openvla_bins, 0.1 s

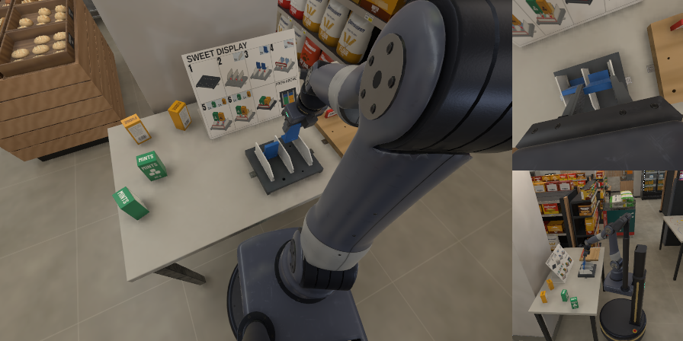R 120 -143 675, -13 23 96, 91 -36 21, 49. Base. Head -9 58. Camera 1505, 0 -52 -85

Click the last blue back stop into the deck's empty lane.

128 133 136 128 128 128 90 128 128 128 128 128
